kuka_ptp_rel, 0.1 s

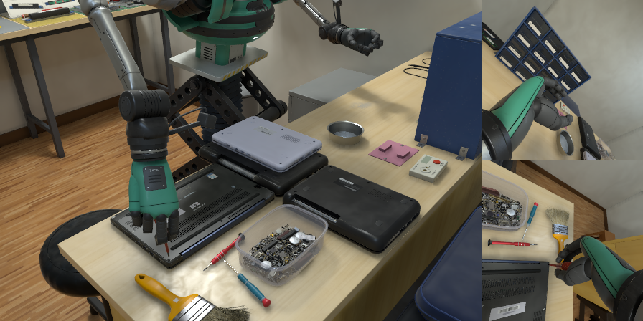R joints 26 112 -57 89 -81 35 -153, 321 -674 92, -24 8 -97, 74 -62 -24, 10, tips 15 32 124, 24 58 125, 5 56 125, -10 44 56, -22 42 50. L joints -66 58 31 138 41 22 95, 363 211 207, 36 -93 -2, -93 -36 -3, 42, tips 15 -18 124, 23 -75 126, 6 -75 125, -10 -40 66, -21 -39 60. Torso joints 228. Base. Camera 765 -1092 584, -47 72 -51, 84 54 -2

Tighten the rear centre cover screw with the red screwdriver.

R: PTP_REL {A1 0.51, A2 -0.08, A3 -0.36, A4 -0.14, A5 0.66, A6 -0.18, A7 -2.04}
R: GRIP(0.6)
L: GRIP(42.0)
